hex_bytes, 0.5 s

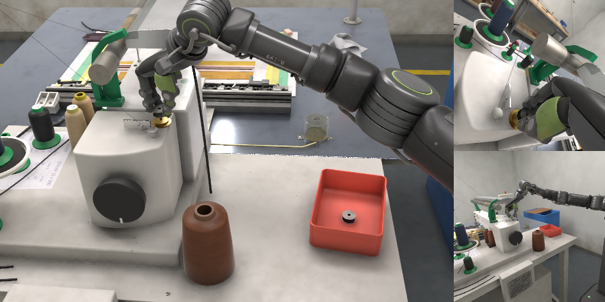R -138 476 809, 0 100 0, -75 0 66, 16, tips 17 34 112, 25 68 113, 6 66 113, -12 48 55, -26 45 51. Camera 711, -3 58 81, 100 4 0

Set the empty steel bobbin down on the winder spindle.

8007F683E800800800FA47EE7FF801800800800800800800800800800800800800
